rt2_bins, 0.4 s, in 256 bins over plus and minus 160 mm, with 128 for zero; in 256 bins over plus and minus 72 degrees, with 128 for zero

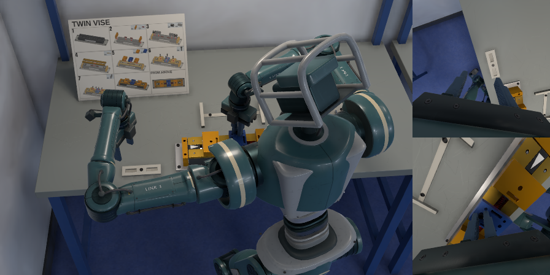R 354 28 91, 0 1 -100, -88 -48 0, 12. L 363 414 176, 0 0 -100, 66 -75 1, 61. Base. Camera -687 597 1409, 60 -26 -75, -41 -91 -1

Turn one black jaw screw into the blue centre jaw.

0 128 128 128 128 128 114 239 128 128 128 128 128 128 114 128 128 128
